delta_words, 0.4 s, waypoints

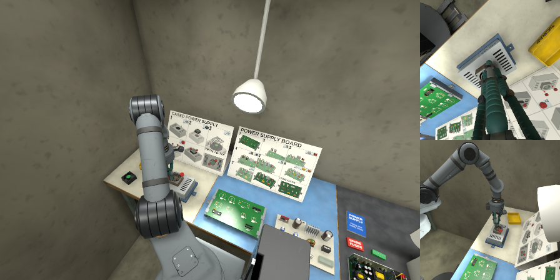R -217 778 613, 0 100 0, -95 0 33, 20. Base. Camera 884, 0 65 76, 100 0 0

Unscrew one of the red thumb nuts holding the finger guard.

R down 1 near 1 ccw 1 close 10 B499500500
